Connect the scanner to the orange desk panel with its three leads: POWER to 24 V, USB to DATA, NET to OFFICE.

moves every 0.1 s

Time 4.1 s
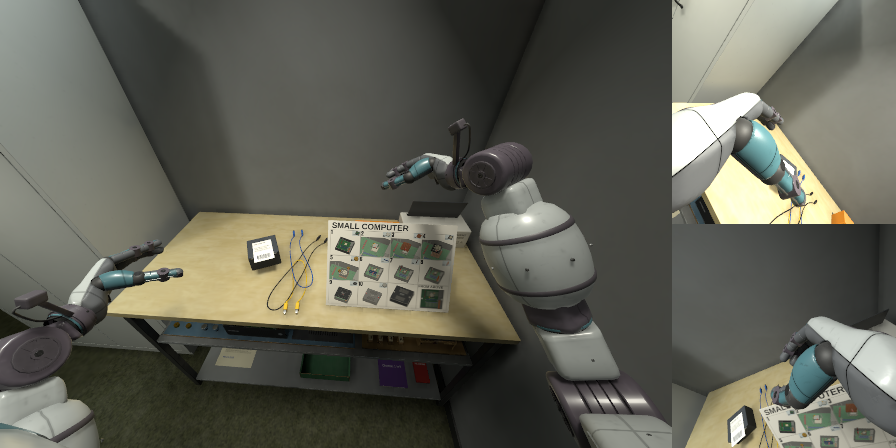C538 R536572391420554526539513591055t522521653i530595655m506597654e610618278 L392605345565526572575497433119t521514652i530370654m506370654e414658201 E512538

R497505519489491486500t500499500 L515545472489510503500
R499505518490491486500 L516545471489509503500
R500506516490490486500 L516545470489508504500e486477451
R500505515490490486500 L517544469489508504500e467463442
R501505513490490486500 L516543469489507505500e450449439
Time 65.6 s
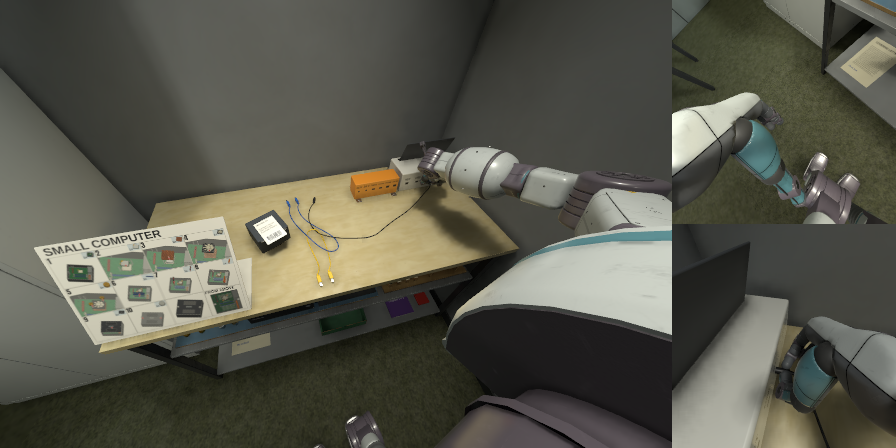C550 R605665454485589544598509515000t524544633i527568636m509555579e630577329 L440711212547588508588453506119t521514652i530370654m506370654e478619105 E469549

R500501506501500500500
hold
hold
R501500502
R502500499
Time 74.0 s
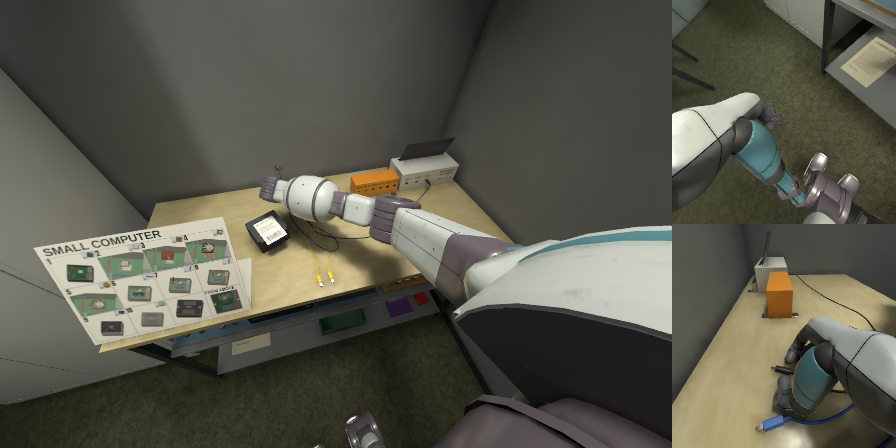C550 R474676432503586551600500494013t524535633i526582635m509554593e535608346 L440711212547588508588453507119t521514652i530370654m506370654e477619105 E469549

hold
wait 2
R501501501
R502501501t499501501i500498500
Rt499505500i500495500
Ri501495500
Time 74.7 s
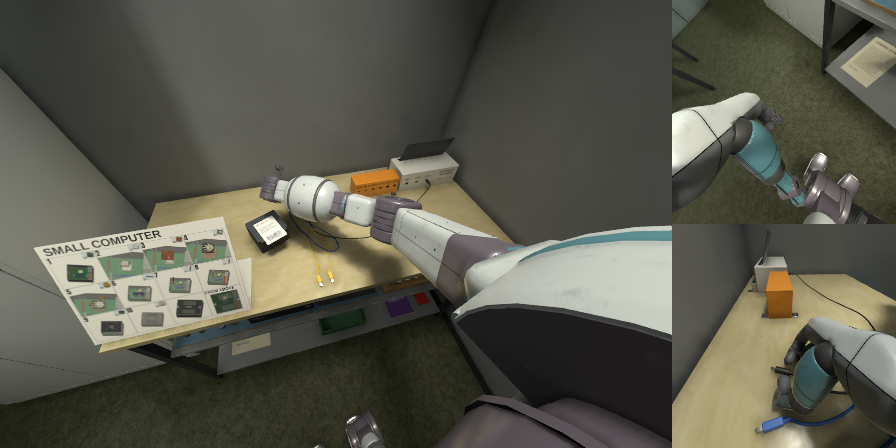C550 R475676432503586551600500494010t525536633i526579635m509554593e536608347 L440711212547588508588453507119t521514652i530370654m506370654e477619105 E469549

Ri501495500
R500501500i501495500
Ri500495500
Rt499502500i500495500
Rt499503500i500495500
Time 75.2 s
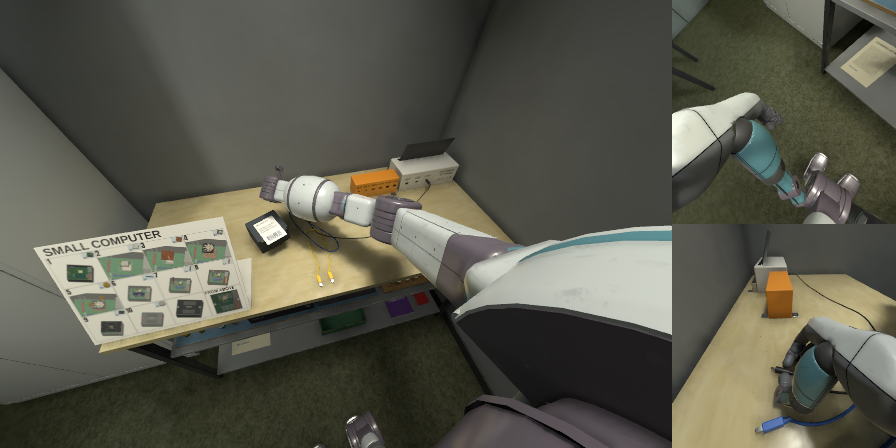C550 R475676432503586551600500494003t525540633i527571635m509554593e536608346 L440711212547588508588453507119t521514652i530370654m506370654e477619105 E469549

Rt500504500i501495500
Rt500504500i501495500
Rt499500500i500499499
Rt500502499i500498498m500500499
Rt500505498i501496497m500499496
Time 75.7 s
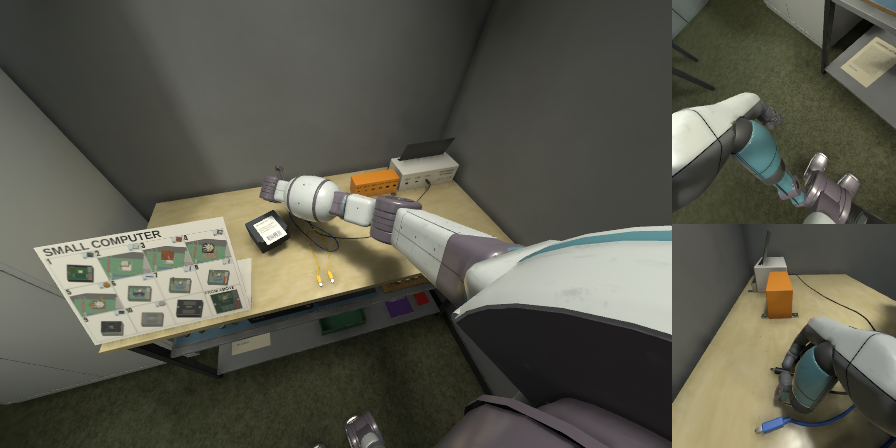C550 R475676432503586551600500494000t525542633i527568635m509554592e536608346 L440711212547588508588453507119t521514652i530370654m506370654e477619105 E469549

Rt500506497i501494497
Rm500500496
Rt500507498i501494498m500500496
R500500500i501494497m500500496
R500497500t500506498m500500496
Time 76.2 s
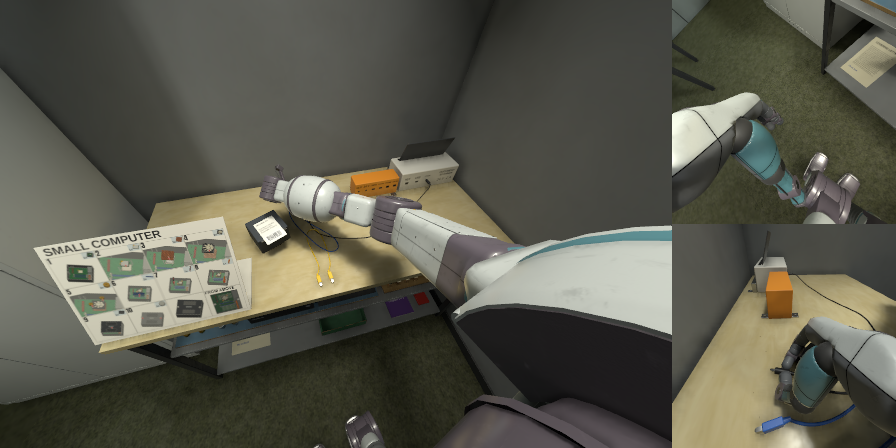C550 R475676432503586551600500494000t524543633i527568635m509554586e536608346 L440711212547588508588453507119t521514652i530370654m506370654e477619105 E469549

R500494499m500500496
R500488498t501504498i501495498m500500496
R500484497t501502499i501497499m500500496
R500478495m500501498
R499475495t500503499
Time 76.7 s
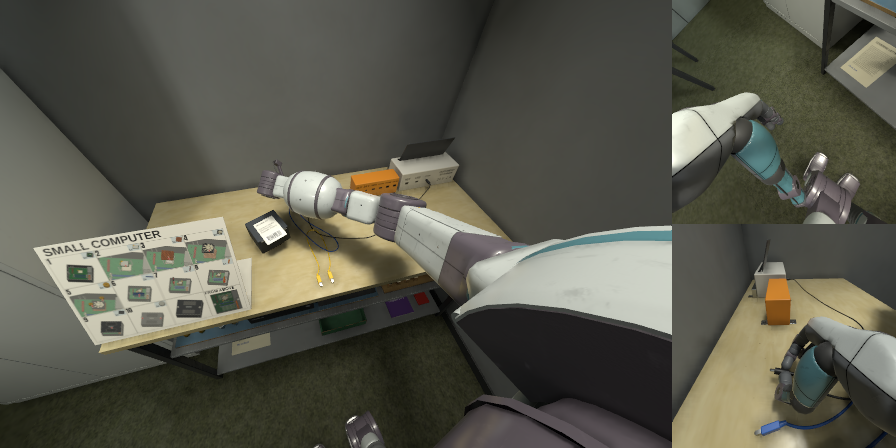C550 R475668431503586551600500494000t525542633i528568636m509554580e538607347 L440711212547588508588453507119t521514652i530370654m506370654e477619105 E469549

R500482496
R500493499i500497498e502495503
hold
R500500501
Rt501503499m500500501
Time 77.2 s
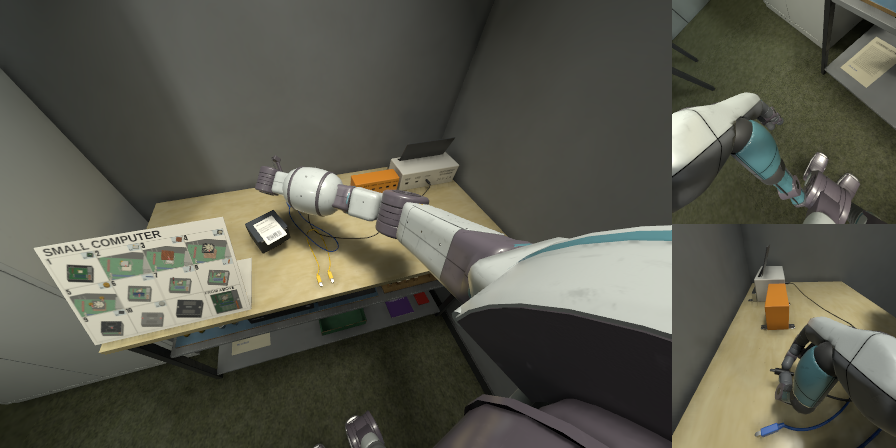C550 R475665430503586551600500494000t524542633i527568635m509555581e540605349 L440711212547588508588453507119t521514652i530370654m506370654e477619105 E469549

hold
hold
R511498502500499501500t501505498i501496498
R525498504499497502500m500501498
R541500504499495503500t501506498i501495498
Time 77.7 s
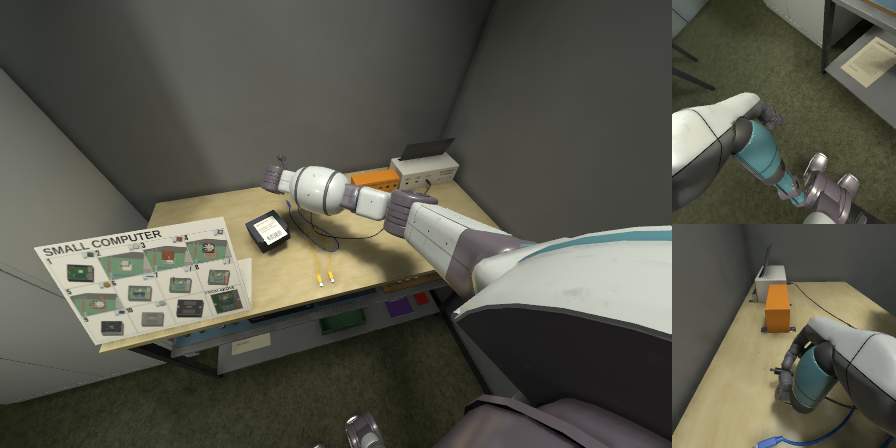C550 R481664431501586551600501496000t524542633i528568636m509555581e546605349 L440711212547588508588452507119t521514652i530370654m506370654e478619105 E469549

R550503501499493504500t501505498i501496498e563499499
R554504497499492505500i501495497m500500499e571496495
R554503493499491505500e573494491
R551501488499492504500t501506497i501494497e569492488
R551500486498493503500t501508496i501493496e565489487
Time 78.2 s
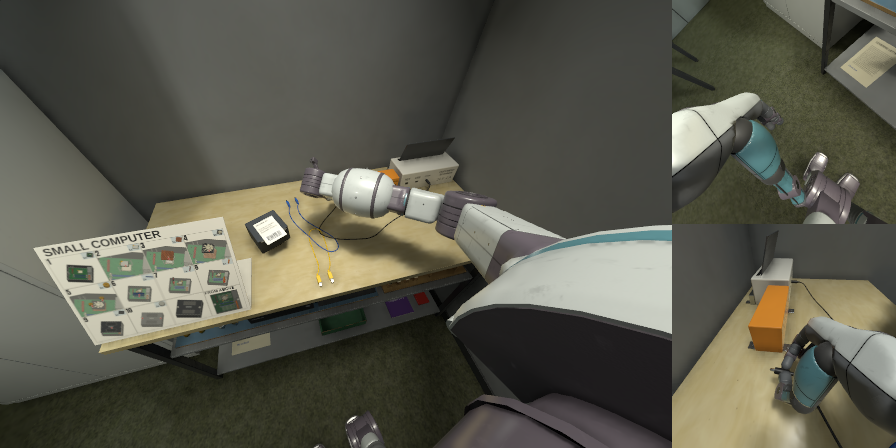C550 R506665428488586549599509510000t525543633i528568636m509556579e578603346 L440711212547588508588453507119t521514652i530370654m506370654e477619105 E469549

R550496486498495502500t501506497i501494497m500500499e558485487
R551494489498497501500t501507497i501493496e552483487
R550495494498499500500t501506497i501494497e545482489
R549499501497499499500t501507497i501493496e538482490
R539502507t501505498i501496498e527486493
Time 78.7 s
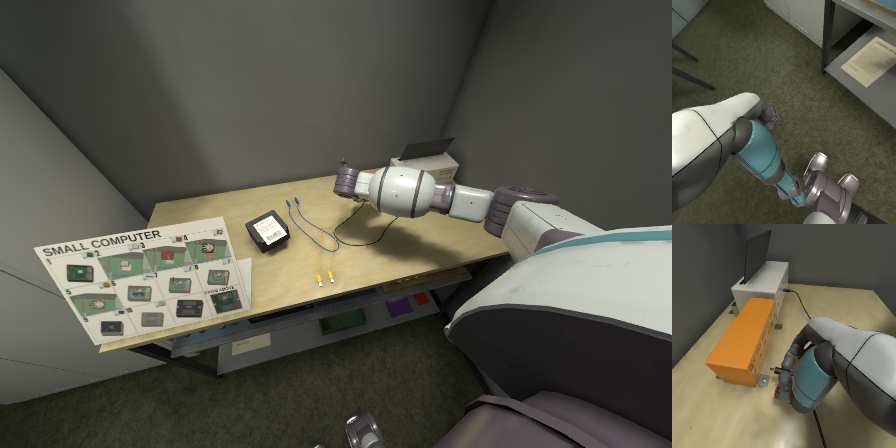C550 R530663424485588545599510514000t525543633i528568636m509556578e604595340 L440711212547588508588453507119t521514652i530370654m506370654e477619105 E469549

R527504510
R513505507
hold
hold
hold
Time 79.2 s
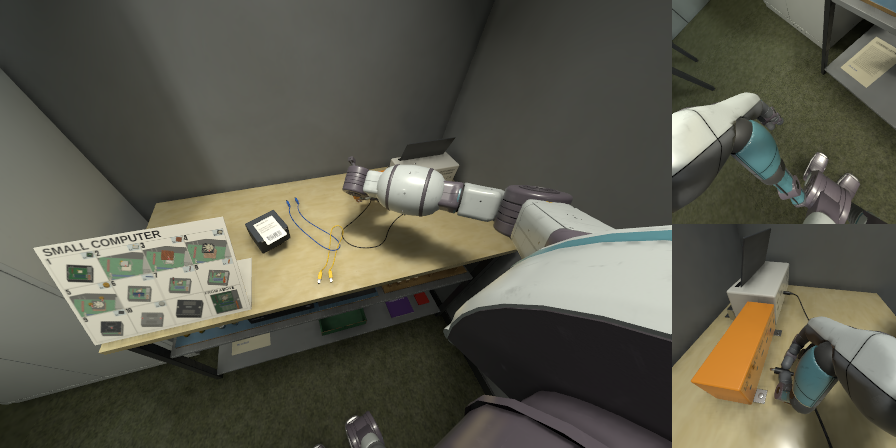C550 R535664427485588545599510514000t525543633i528568636m509556578e608593338 L440711212547588508588453507119t521514652i530370654m506370654e478619105 E469549

hold
hold
hold
R499501505499499500500
R498502509
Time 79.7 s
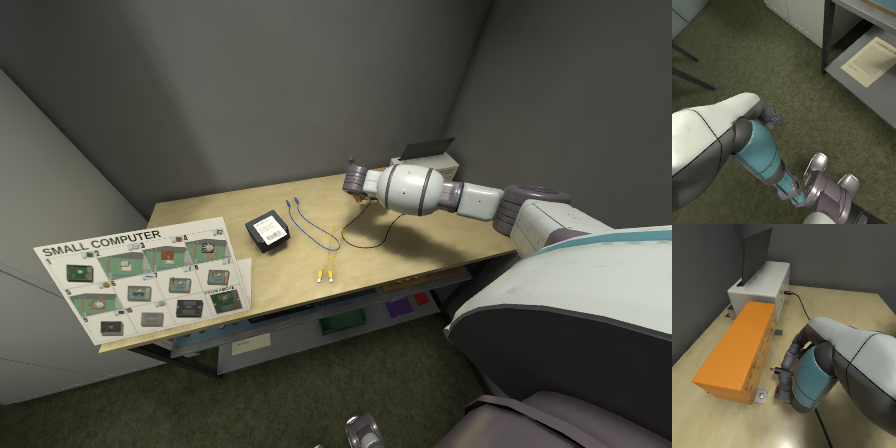C550 R535665428485588544598510515000t525543633i528568636m509556578e608593339 L440711212547588508588453507119t521514652i530370654m506370654e477619105 E469549

R497503512498499500500
R498503511498499500500
R499501507
hold
R500500500
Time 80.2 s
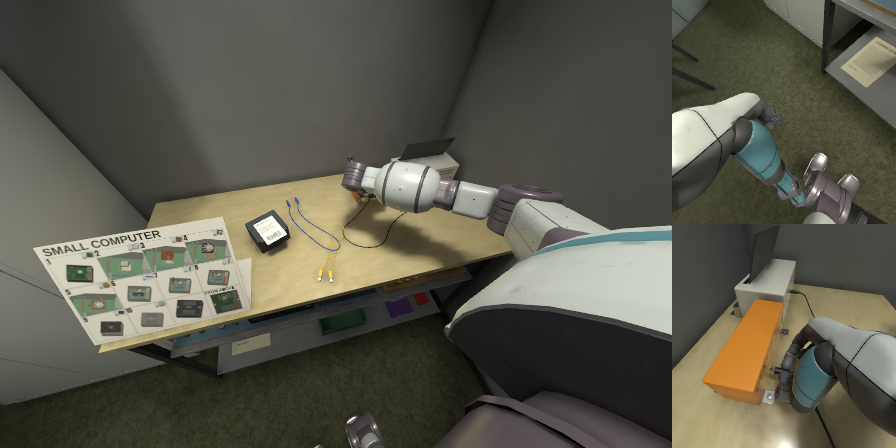C550 R534666431484589542598510515000t525543633i528568636m509556578e605594340 L440711212547588508588453507119t521514652i530370654m506370654e478619105 E469549

hold
hold
hold
R499501502
R499501504
R499500505
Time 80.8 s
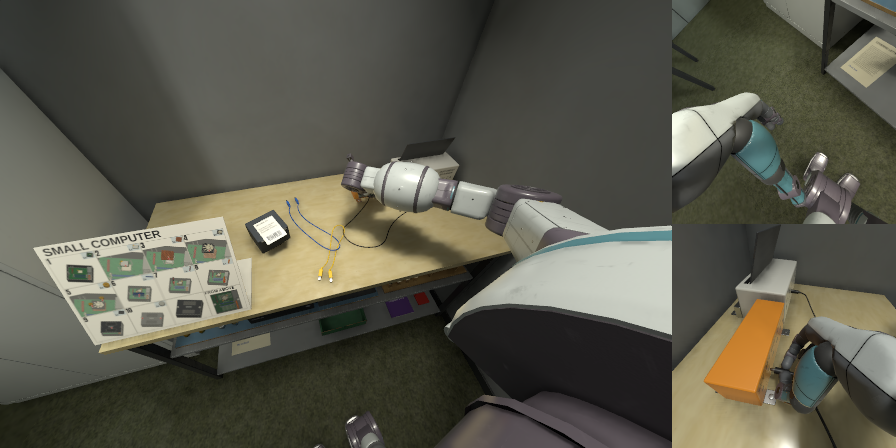C550 R534666432484589542598510516000t525543633i528568636m509556578e605594340 L440711212547588508588453507119t521514652i530370654m506370654e477619105 E469549

R499500504
R500500503
Ri500495497
Rt501506497i501494497
R500500501t501508496i501493496
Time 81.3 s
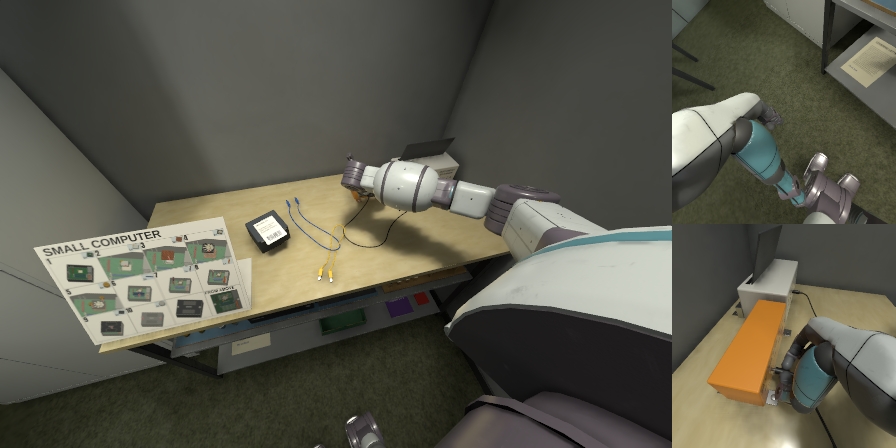C550 R534666433484589542598510516000t524543633i527568636m509556578e604594340 L440711212547588508588453507119t521514652i530370654m506370654e478619105 E469549

Rt502509496i502492496
R500500502t502510495i502490494
R500500503t502511495
Rt501512495i501489494
R499500503t502512495
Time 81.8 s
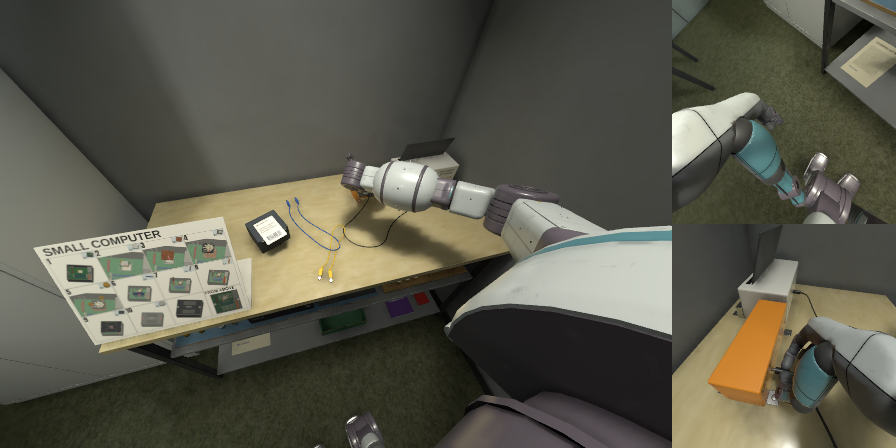C550 R534666434484589542598510516000t524543633i528568636m509556578e604594340 L440711212547588508588453507119t521514652i530370654m506370654e478619105 E469549

hold
hold
hold
R500500504499502499500t504519490i504482489m500500502
R499500506497503499500t505527484i506475482
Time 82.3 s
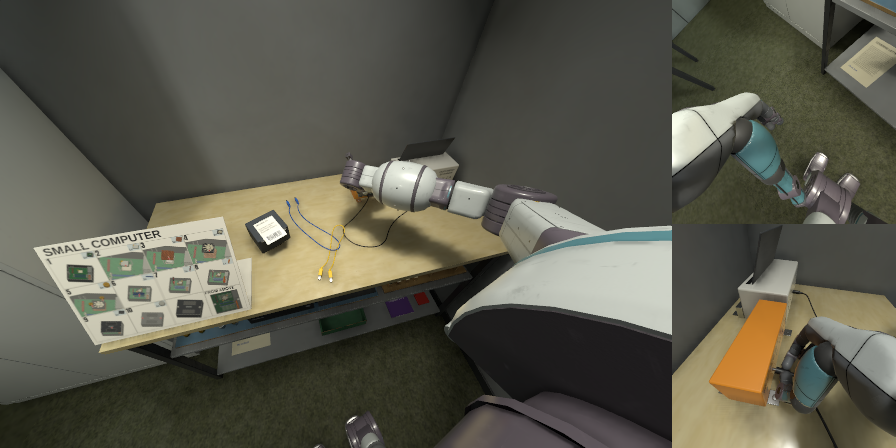C550 R533666434485590542599509514000t524543633i527568636m509556579e603595341 L440711212547588508588453507119t521514652i530370654m506370654e477619105 E469549

R498500506t505529482i506473480m500500501
R499500505499502500500t506529482
Ri507472479m500500499
hold
hold
R500500506497498500500
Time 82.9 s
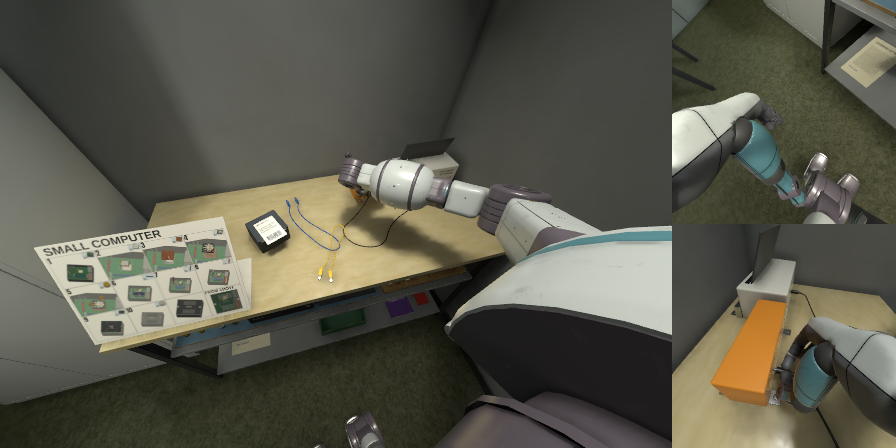C550 R533666434486590541599509512000t523544633i527568637m509556579e601595342 L440711212547588508588453506119t521514652i530370654m506370654e477619105 E469549

R500499508495497499500
hold
hold
hold
hold
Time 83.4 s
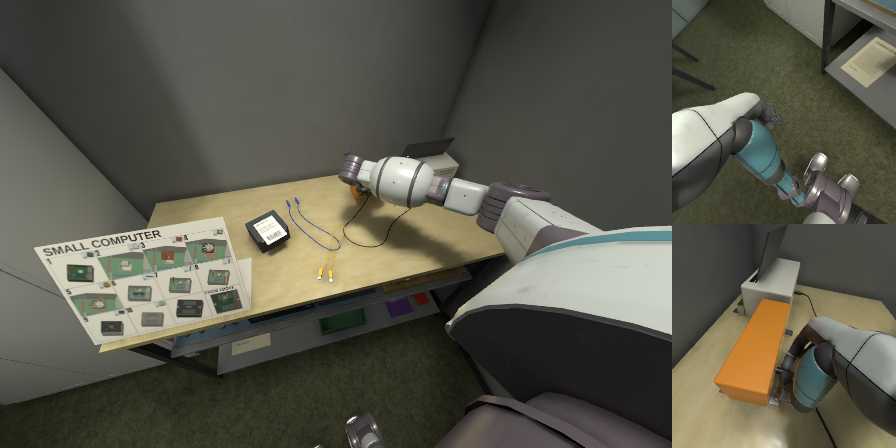C550 R533665435486592536598509515000t523544633i527568637m509556579e600594343 L440711212547588508588453506119t521514652i530370654m506370654e477619105 E469549

R500500506498499500500
R500500507496498499500
R500500507497498499500
hold
hold
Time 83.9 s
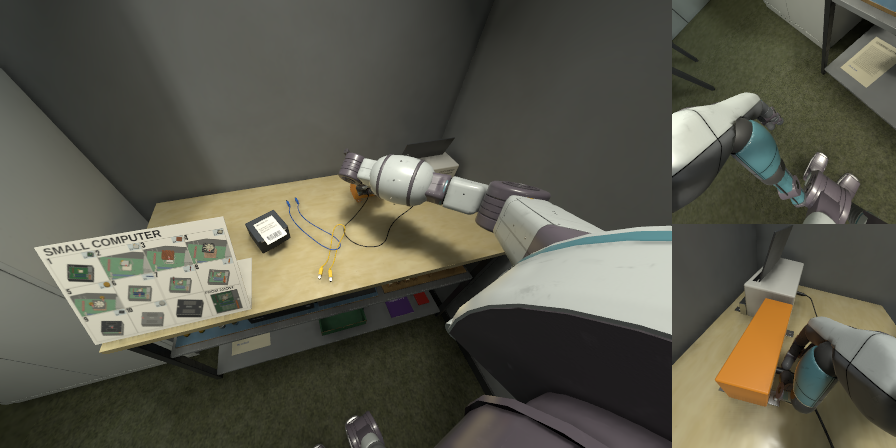C550 R533665436486593533598508517000t523544633i527568637m509556579e600594343 L440711212547588508588453506119t521514652i530370654m506370654e477619105 E469549

hold
hold
R500501507503501501500e500497501
R499501508506501501500
hold
Rt506528482i507472478
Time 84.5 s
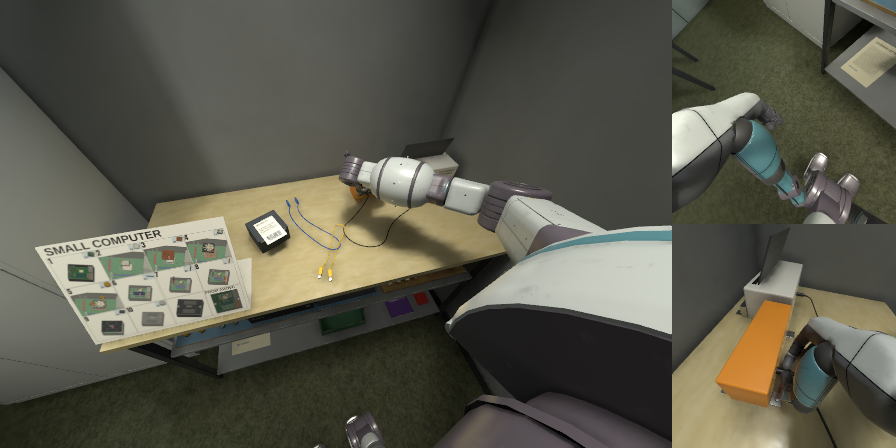C549 R533665436486591538598508517000t523544633i527568637m509556579e601594343 L440711212547588508588453506119t521514652i530370654m506370654e477619106 E469549

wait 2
R501500503
R501500500
R501500499
R501500498t505522487i505478484
Rt502508496i502492495
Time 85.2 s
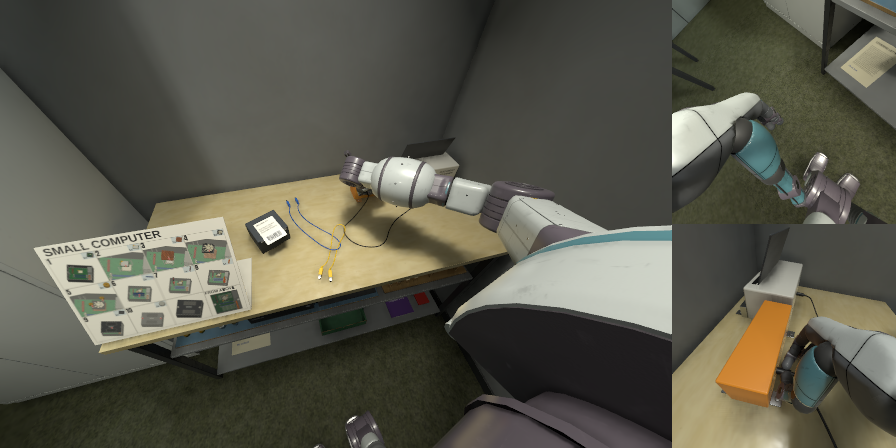C550 R533665435486591538598508517000t523544633i527568637m509556579e601593342 L440711212547588508588453507119t521514652i530370654m506370654e477619105 E469549

Rt499500500i500501500
Rt499499500
hold
Rt500499500i500501500
Rt499497500i499503500
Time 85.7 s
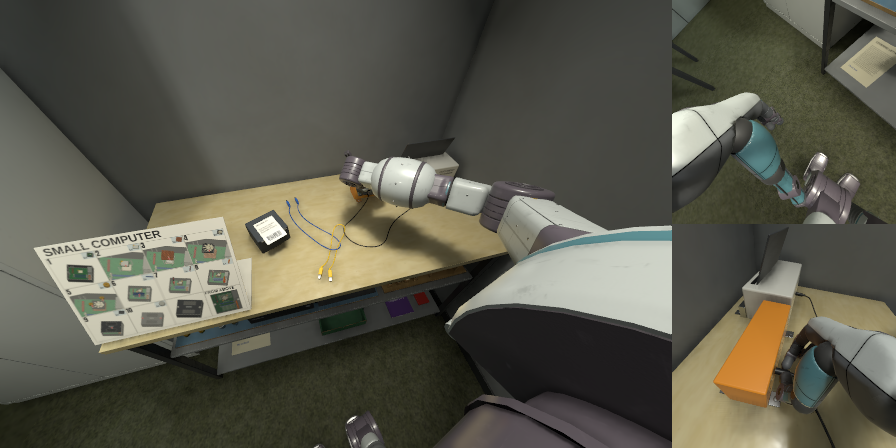C550 R534665435486591538598508517000t523542634i527569637m509556579e602593342 L440711212547588508588453507119t521514652i530370654m506370654e477619105 E469549

Rt500493499i499509499m500499504
Rt501489500i499512499m500499508
Ri499510498m500498509
Rt501496500m500500508
Rt501501500m500500506
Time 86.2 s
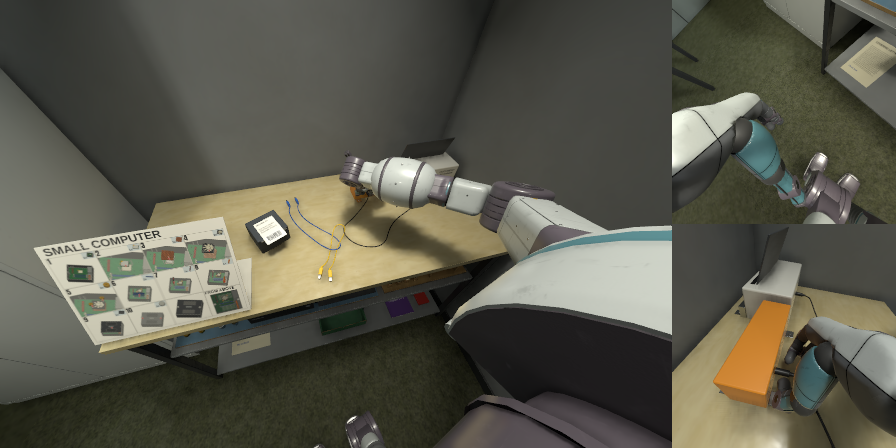C550 R534665435486591538598508517015t524532633i526582635m509554589e602593342 L440711212547588508588453507119t521514652i530370654m506370654e477619105 E469549

R501498499t501503500
R503488493m500500503
R505477486
R506470481
R506471479500500500500
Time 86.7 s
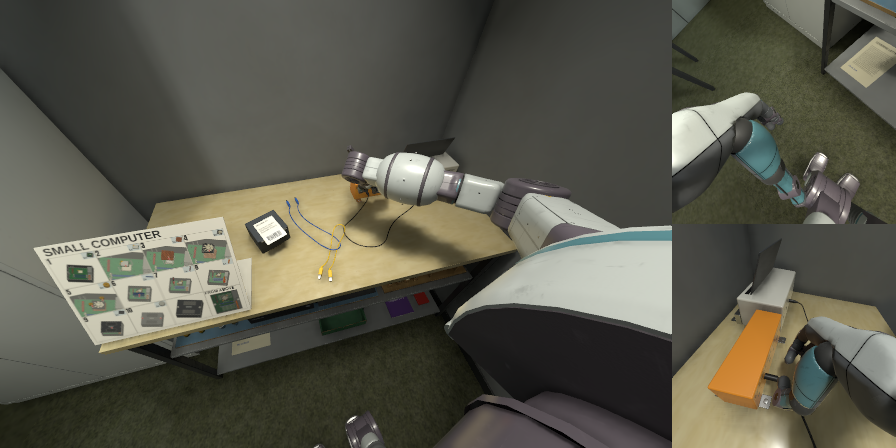C550 R535658430486591539598508517013t524535633i526582635m509554593e607590341 L440711212547588508588453507119t521514652i530370654m506370654e477619105 E469549

R506472479e519484496
R505474480e518483497
R504478483
R503484487
R502491493
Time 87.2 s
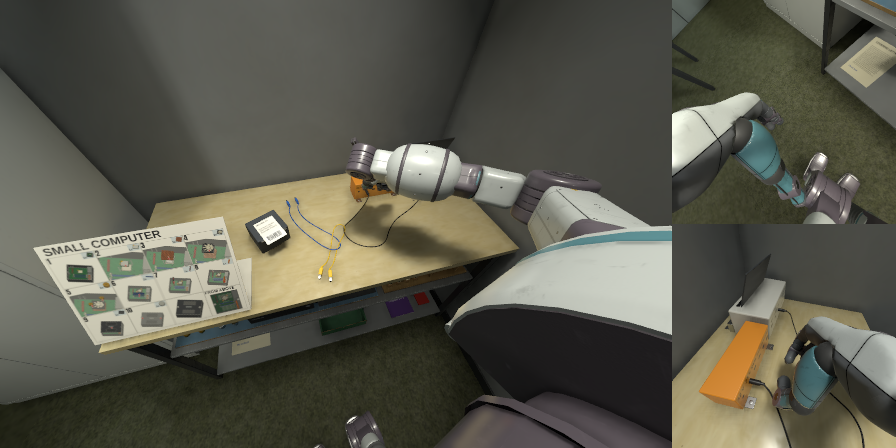C550 R538645421486591539598508517013t524535633i526582635m509554593e614584339 L440711212547588508588453507119t521514652i530370654m506370654e477619105 E469549

hold
hold
hold
hold
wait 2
R500499500
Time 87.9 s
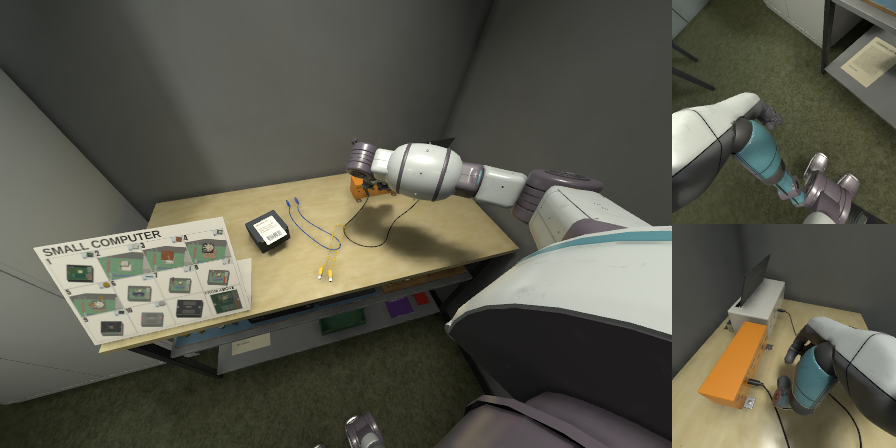C550 R538645421486591538598508517013t524535633i526582635m509554593e615583339 L440711212547588508588453507119t521514652i530370654m506370654e477619105 E469549

hold
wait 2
Ri500500501
Rt500497505i499505507
Rt500484515i497519517
Rt500470520i496536518
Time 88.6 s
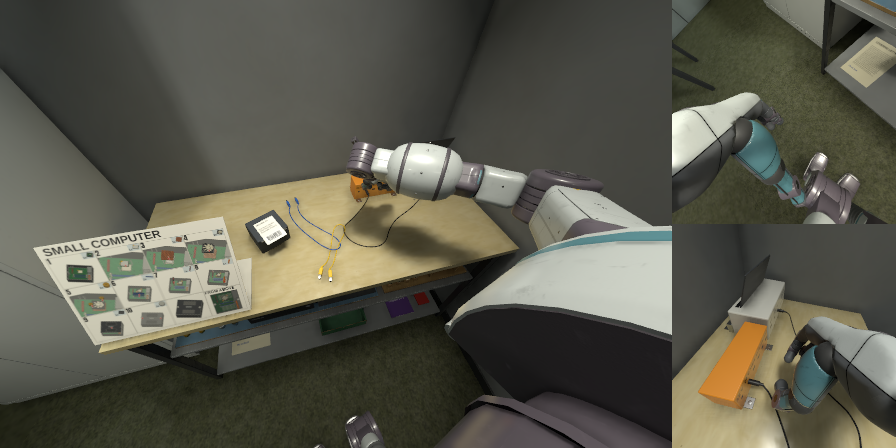C550 R538645421486591538598508517028t525526644i523595648m509554593e615583339 L440711212547588508588453507119t521514652i530370654m506370654e477619105 E469549

Rt500461514i497536511
Rt499468505i499527501
Rt497482499
Rt497491498
hold
hold
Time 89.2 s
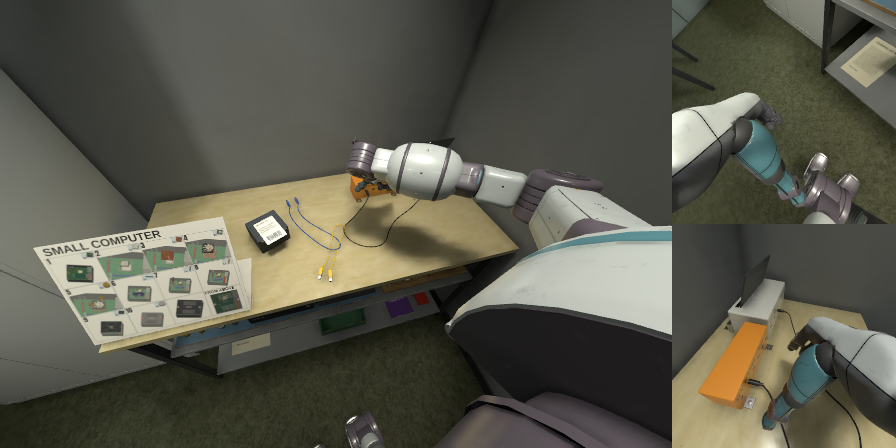C550 R538645421486591538598508517084t522487652i521629653m509554593e615583339 L440711212547588508588453507119t521514652i530370654m506370654e477619105 E469549

R488500499501500501500t500505501i500498500
R474500499501499502500t500509501i500495501
R458504499502499503500t500511501i500492501
R450507500502498503500t500511500i500491501
R446511499503498504500t500511500i500490501e464520511
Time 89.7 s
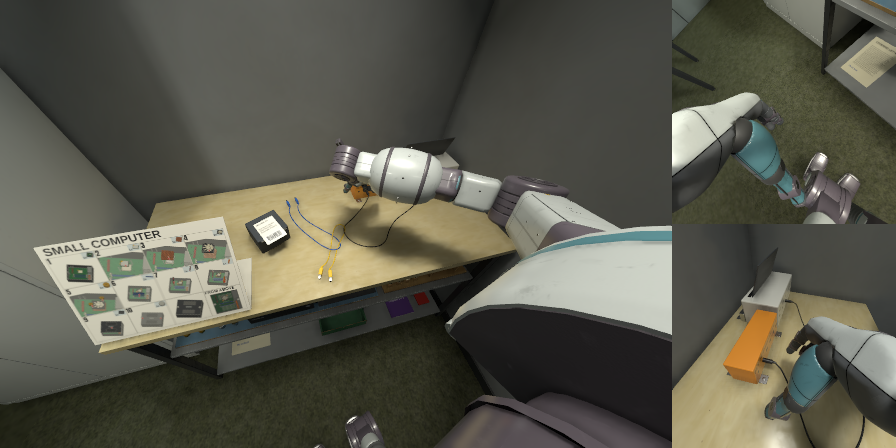C550 R521646420481590540597512519066t522500653i522619654m509554593e605590342 L440711212547588508588453507119t521514652i530370654m506370654e478619105 E469549

R446511500504498505500t500511500i500490500e466518509
R447512500505497507500t500511500i500489500e468518506
R447513501506496508500t500511500i500489500e470519503
R448512501507495509500t500511500i500489500e473517502
R447511503508494510500t500510500i500489500e475516500
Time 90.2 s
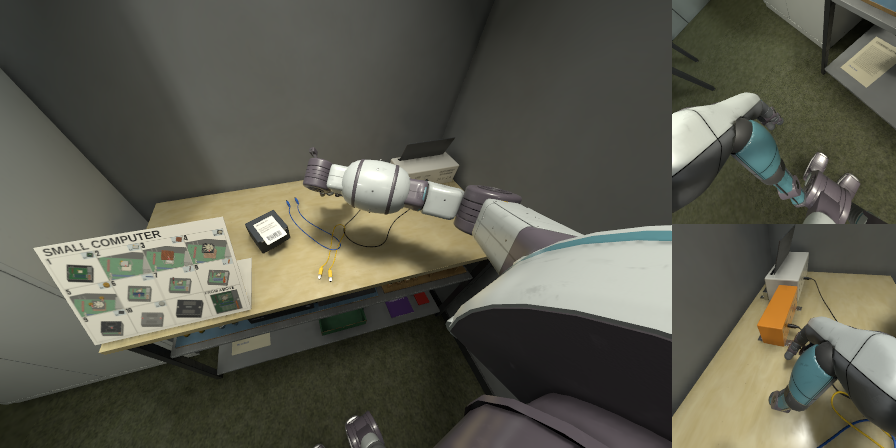C550 R496652421470584546595521525044t522515653i522604655m509554593e589599345 L440711212547588508588453507119t521514652i530370654m506370654e477619105 E469549

R448509505509493511500t499509500i500489500e478515499
R448509505509492512500t500509500i501489500e477523493
R448511505509493511500t500509500i501489500e473537484
R449511504508494510500t500509500i501489500e466545477
R458510504506496508500t500509500i501490500e469539478
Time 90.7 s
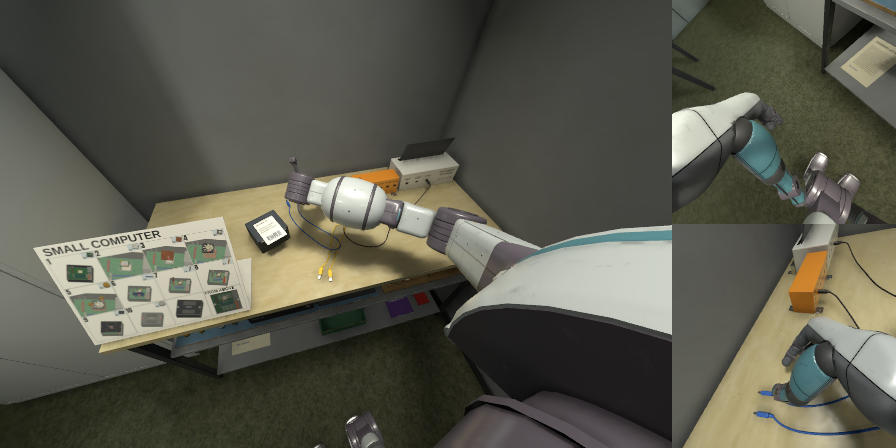C550 R467657424449569552585533540019t521530653i523585655m509554593e574613340 L440711212547588508588453507119t521514652i530370654m506370654e477619105 E469549

R470509503505497505500t500503500i500495500e478524485
R486506502503498503500t500503500i500497500
Rt500502499i500498499
R501500501t501512497i502488497m500500497
Rt500502500i500499500m499500500
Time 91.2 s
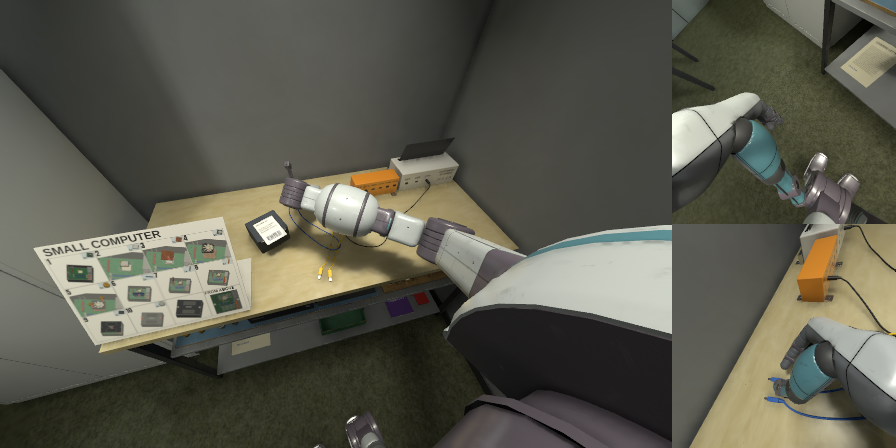C550 R461659424445565553583535543010t522536653i524578654m509554593e568619337 L440711212547588508588453507119t521514652i530370654m506370654e477619105 E469549

Rt500504499i500497499m500500499
R499503501502500497500t499495502i499506502m500500502
R497509503505500490500t499498501
R494514504508499485500
R492515505509499484500
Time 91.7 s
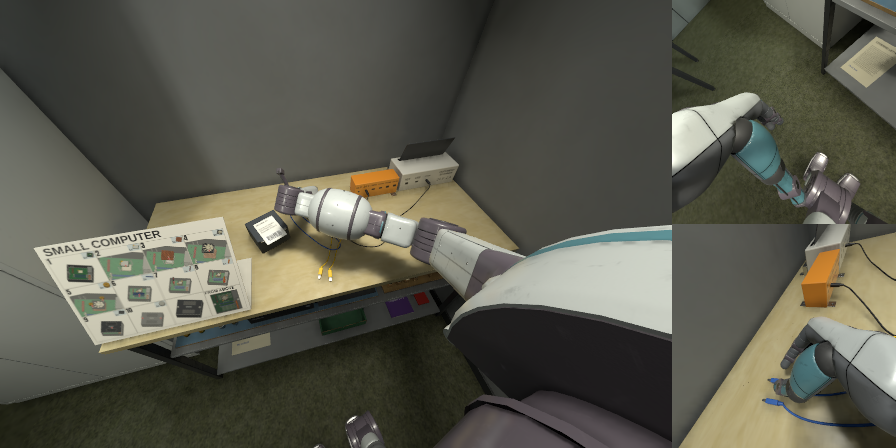C550 R460663426454568557586520546011t521536653i523580655m509554593e564619337 L440711212547588508588453507119t521514652i530370654m506370654e477619105 E469549

R493517505509499484500
R493518506508499486500e476500503
R494519506506500489500e480500502
R495518506
R497514505
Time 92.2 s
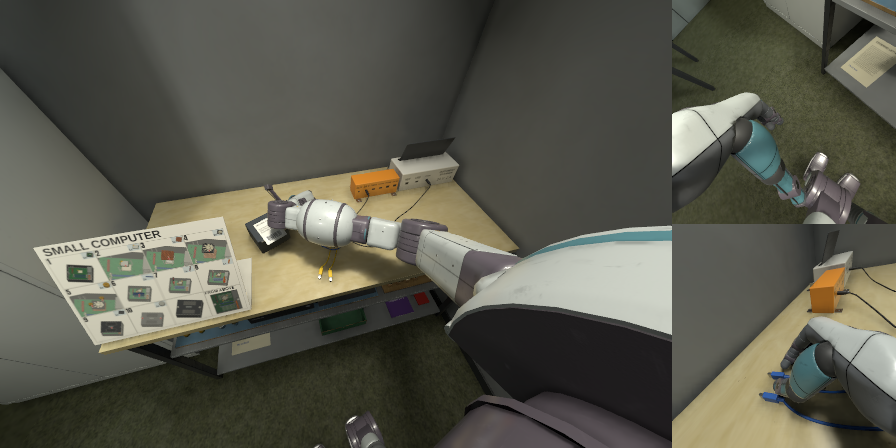C550 R457671429466569563588500548009t523537653i523580655m509554593e554620338 L440711212547588508588453507119t521514652i530370654m506370654e478619105 E469549

Rt499499500
hold
hold
Rt496498500
Rt495498500
R500503500
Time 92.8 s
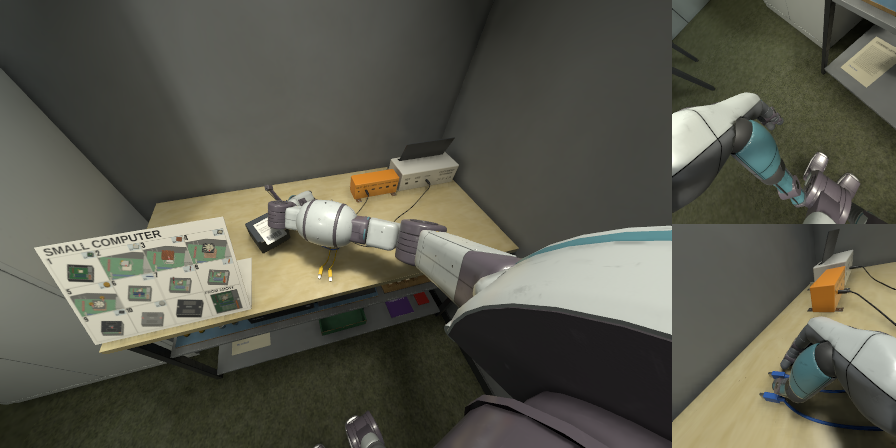C550 R457671430465569564588500548010t524537653i523580655m509554593e553620338 L440711212547588508588453507119t521514652i530370654m506370654e477619105 E469549

R500501499t496500500i500498500
Rt497504500i501495500
R500501499
Rt497504500i500495500
Rt497504500i500495500
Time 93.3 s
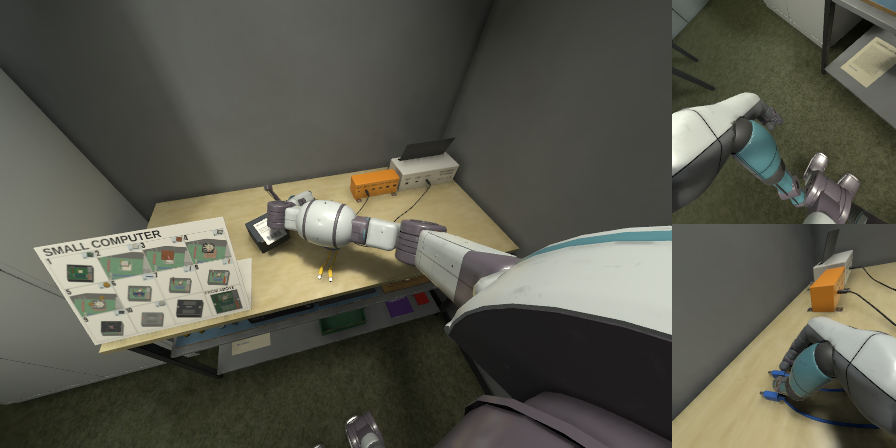C550 R457671429465569563588500548004t524540653i524574655m509554593e553620338 L440711212547588508588453507119t521514652i530370654m506370654e478619105 E469549

R501501500t497505500i500495500
Ri501495500
Rt498506500i501495500
Rt498506499i501494500
Rt498504499i500497499m500500499
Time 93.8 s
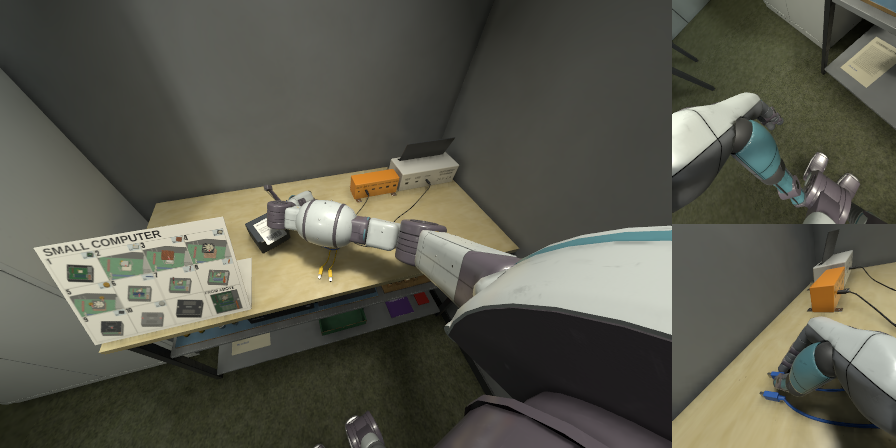C550 R457671429465569563588500548000t524543654i525569656m509554593e553620338 L440711212547588508588453507119t521514652i530370654m506370654e477619105 E469549

Rt498508497i501493497m500500497
Rt499512496i502488495m500499496
Rt499514495i502490495m500499496
Ri502492496m500500496
R501501500m500500496
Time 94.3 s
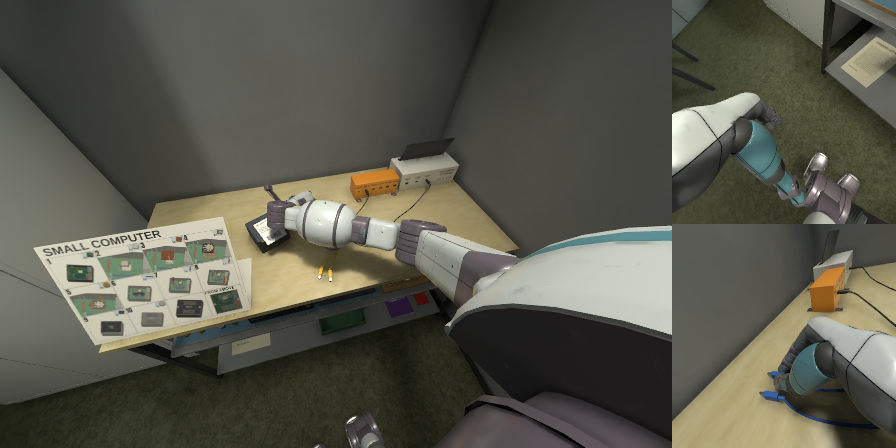C550 R457671429466569563588500548000t524544653i525568655m509553588e553620338 L440711212547588508588453507119t521514652i530370654m506370654e477619105 E469549

R501498500t499512496i502489495m500500496
R502494499
R501488498t500506498i501491497m500500496
R502484497t499503499i500494498m500500496
R502478496t500503499m500501497e507493505
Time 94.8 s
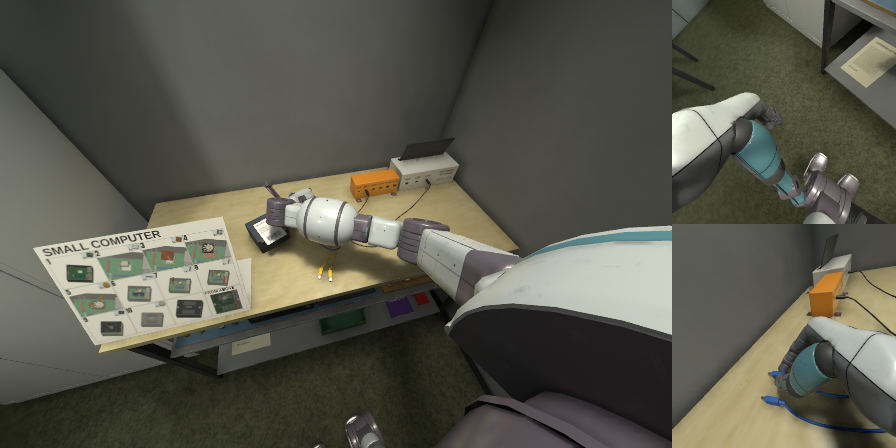C550 R458666428466569563588500548000t523544653i524570655m509554582e555620338 L440711212547588508588453507119t521514652i530370654m506370654e477619105 E469549

R503475495m500502498e508491506
R501481497m500501500
hold
hold
hold
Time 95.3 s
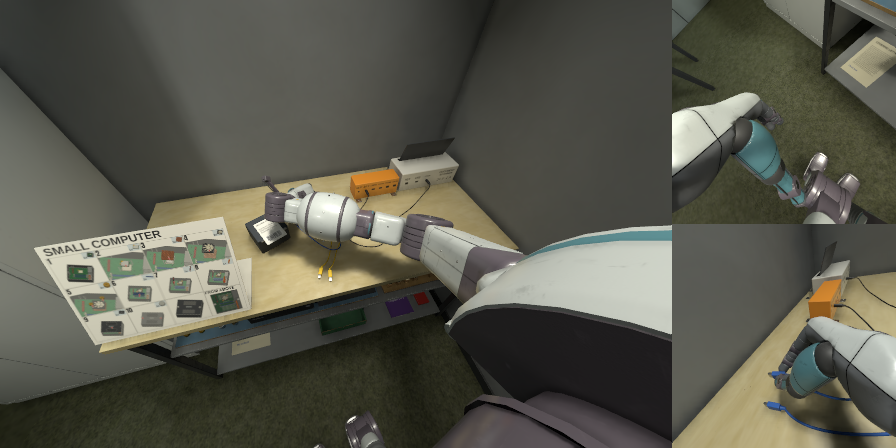C550 R458660427466569563588500548000t523544653i524569655m509555581e557618340 L440711212547588508588453507119t521514652i530370654m506370654e477619105 E469549

hold
hold
R508491495498500504500
R516481491496501508500
R530473486494502513500t501506499i501493498
R538473482492502516500t501507498i501492497m500501499e552495494
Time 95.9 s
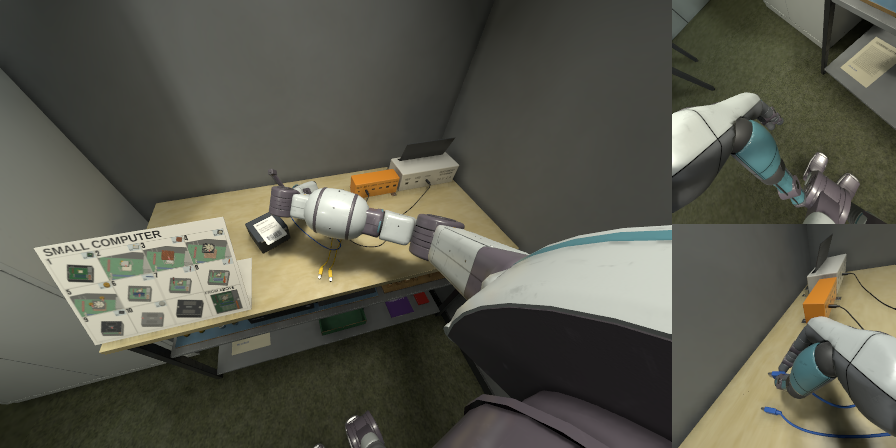C550 R462656425461569561588508547000t523544653i524569655m509555581e566617339 L440711212547588508588453507119t521514652i530370654m506370654e478619105 E469549

R545474480491503517500t502509498i502490497m500501498e559495489
R546474481491503518500t502510497i502489496e555503479
R545477481490502517500t502511497i502488496e552507473
R543480481490502517500t501512496i502487495m500500499e545512468
R532486485492502514500e532510473
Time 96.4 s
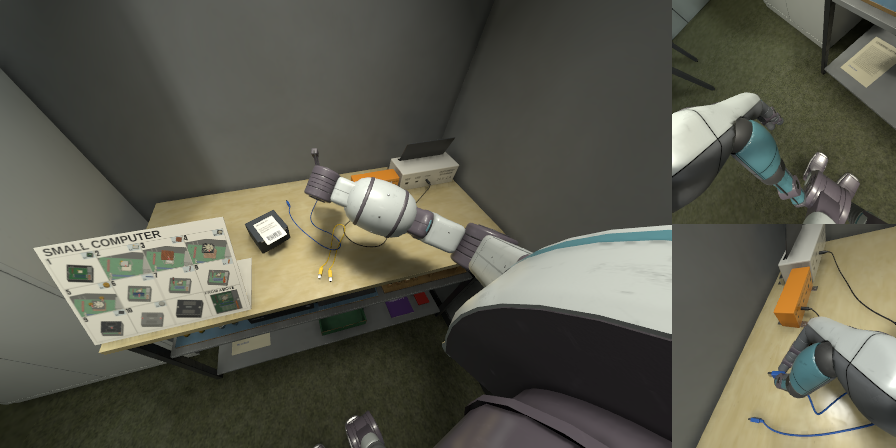C550 R485641413442563553582543538000t523545653i525569655m509556579e592619328 L440711212547588508588453507119t521514652i530370654m506370654e477619105 E469549

R521494489494502510500e518512477
R509498495497501505500e507508487
Rt501507498i501491497
Rt501504499i501494498
Rm500500501
